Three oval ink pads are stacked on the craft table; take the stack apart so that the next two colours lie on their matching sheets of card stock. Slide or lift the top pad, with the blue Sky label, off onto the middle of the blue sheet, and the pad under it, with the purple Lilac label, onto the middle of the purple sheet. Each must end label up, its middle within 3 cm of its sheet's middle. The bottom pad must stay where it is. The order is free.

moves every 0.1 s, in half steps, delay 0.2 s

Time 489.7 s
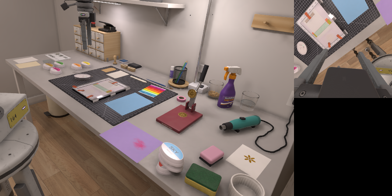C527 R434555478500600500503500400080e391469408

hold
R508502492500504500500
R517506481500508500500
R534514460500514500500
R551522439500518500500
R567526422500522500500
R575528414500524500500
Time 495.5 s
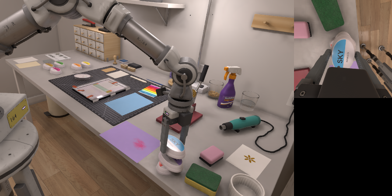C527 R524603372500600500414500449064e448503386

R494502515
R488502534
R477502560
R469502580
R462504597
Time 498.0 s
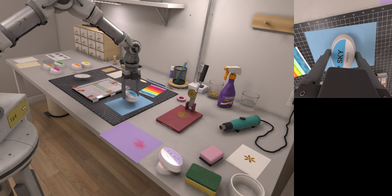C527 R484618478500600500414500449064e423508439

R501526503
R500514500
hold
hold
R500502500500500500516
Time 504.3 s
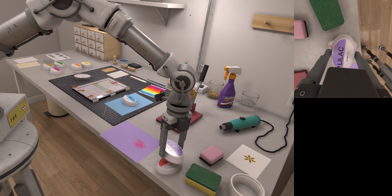C527 R521609375500600500414500449063e448503387

R421500576
R415500580e451452551
R414504581
R416512582
R424532574
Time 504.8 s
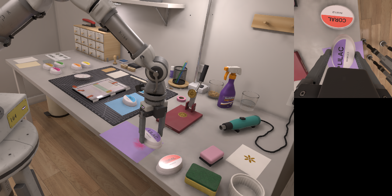C527 R501609395501600500414501449063e437491398

R435550564
R457556541
R476552521
R493540506
R497530501
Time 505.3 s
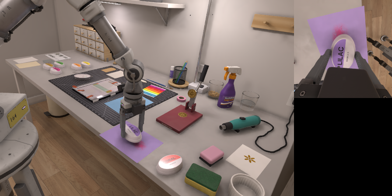C527 R490620406500600500414500449063e434491405

hold
R501506498
hold
hold
R501506498500500500517
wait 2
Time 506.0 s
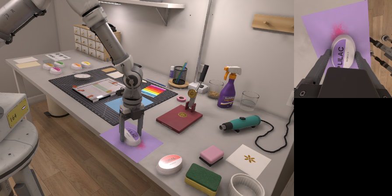C527 R490623406500600500414500449063e436493406

hold
R500492500
R500478500
R500456500
R500432500
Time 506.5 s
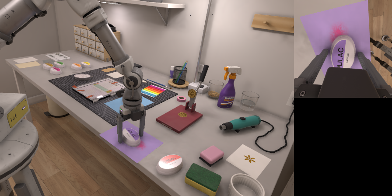C527 R490623406500600500414500449080e435493405

R502416501
R499410502
R500422500
R500440500
R500466500
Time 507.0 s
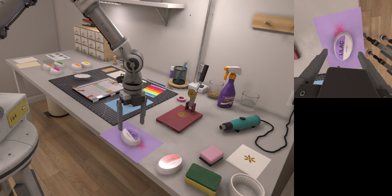C527 R490605406500600500414501449080e425483403

hold
hold
hold
hold
hold
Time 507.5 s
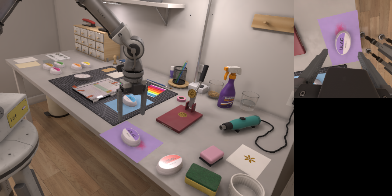C527 R490599406500600500414500449080e423481403

hold
hold
hold
hold
hold
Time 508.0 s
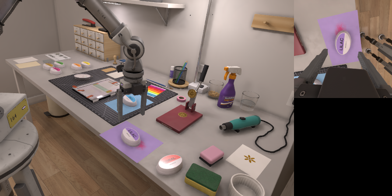C527 R490599406500600500414500449080e423481403

hold
hold
hold
hold
hold
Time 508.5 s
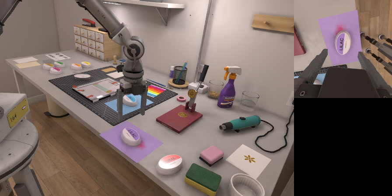C527 R490599406500600500414500449080e423481403

done
